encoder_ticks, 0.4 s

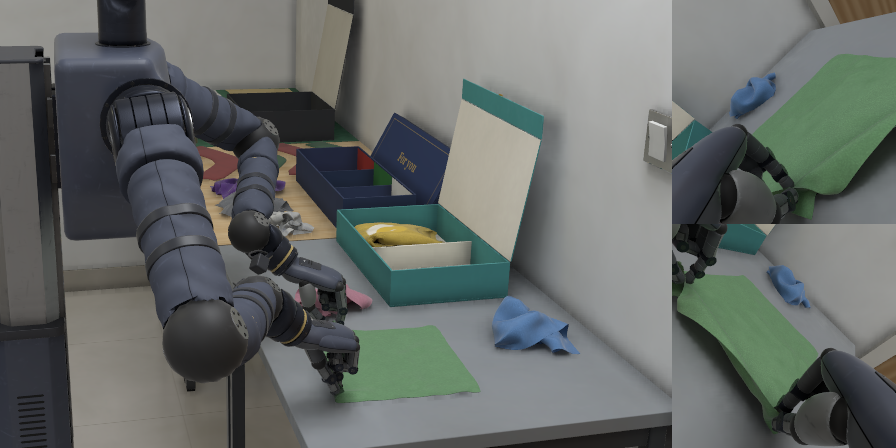R joints 7 62 -64 135 -18 -57 74, 343 -175 829, 20 5 -98, 94 25 21, 0, tips 11 42 125, 17 49 125, 6 45 63, -10 43 56, -22 42 51. L joints 59 31 -114 124 -6 -81 101, 389 36 828, 21 -6 -98, -94 25 -21, 0, tips 16 -42 122, 17 -54 124, 7 -45 63, -10 -43 56, -22 -42 51. Torso joints 741. Base. Camera -38 -1567 1556, 25 92 -31, 97 -25 2
2127,2753,1315,3589,1842,1398,2895,0,11,42,125,17,49,125,6,45,63,-10,43,56,-22,42,51,2721,2398,754,3459,1983,1125,3196,0,16,-42,122,17,-54,124,7,-45,63,-10,-43,56,-22,-42,51,741,0,0,2048

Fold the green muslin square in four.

2130,2754,1316,3592,1851,1394,2890,0,17,63,118,21,31,117,6,44,63,-11,43,56,-21,41,52,2723,2399,756,3463,1991,1122,3192,0,17,-53,118,19,-42,119,7,-44,64,-10,-43,56,-22,-42,51,741,0,0,2048
